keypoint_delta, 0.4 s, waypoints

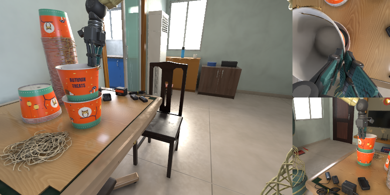R -239 71 632, -10 98 -18, 50 20 84, 7. Camera 1101, 1 35 94, 100 -1 0

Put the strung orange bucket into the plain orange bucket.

R500571501502501502497499494
